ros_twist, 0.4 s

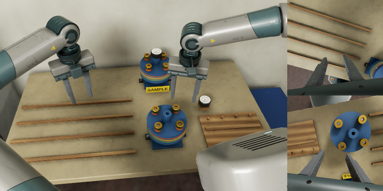R 564 -70 1015, 0 0 -100, 38 92 0, 68. L 586 297 1062, 0 0 -100, 36 -93 0, 50. Camera -33 176 1688, 68 -11 -73, -17 -99 -1

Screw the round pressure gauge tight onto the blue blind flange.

right_twist: {linear: {x: 0.018, y: -0.033, z: -0.013}, angular: {x: 0.00, y: 0.01, z: 0.72}}
right_gripper: {position: 0.068}
left_twist: {linear: {x: 0.000, y: 0.000, z: 0.000}, angular: {x: 0.00, y: 0.00, z: 0.00}}
left_gripper: {position: 0.050}
